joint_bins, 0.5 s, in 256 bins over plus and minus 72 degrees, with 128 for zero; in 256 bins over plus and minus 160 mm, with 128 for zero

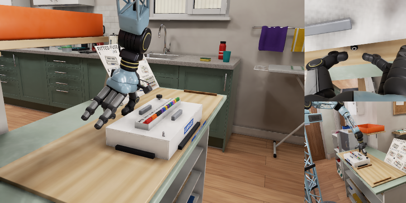R joints -6 88 -35 97 -58 -32 15, 644 -264 51, 21 -11 -97, 63 78 5, 38, tips 0 -32 158, 30 125 157, 0 30 160, -30 125 157. Torso joints 960. Camera 584 564 352, -7 -96 -29, -100 7 2

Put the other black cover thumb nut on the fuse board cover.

128 129 128 127 129 128 128 63 128 128 128 128 128 128 128 128 128 128 128 128 128
